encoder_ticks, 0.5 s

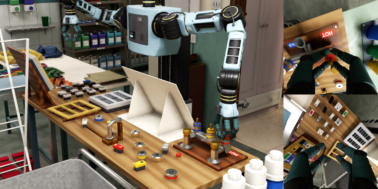R joints 141 100 -117 125 -82 114 74, 320 -399 355, 0 0 -100, -71 71 0, 27, tips 19 -22 131, 19 22 131, -19 22 131, -19 -22 131. L joints 68 128 -111 95 -77 51 39, 96 643 109, 0 0 -100, 19 98 0, 3, tips 19 10 129, 19 -10 130, -19 -10 129, -19 11 130. Torso joints 844. Base. Camera 1011 1592 684, -47 -83 -31, -87 50 -1
3655,3184,722,3475,1117,3348,2892,27,19,-22,131,19,22,131,-19,22,131,-19,-22,131,2820,3500,779,3130,1174,2625,2491,3,19,10,129,19,-10,130,-19,-10,129,-19,11,130,844,0,0,2048

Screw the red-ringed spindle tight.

3654,3185,721,3475,1116,3347,2891,27,19,-22,131,19,22,131,-19,22,131,-19,-22,131,2883,3516,764,3129,1128,2661,1656,0,18,-2,124,19,11,119,-19,10,119,-19,-10,119,845,0,0,2048
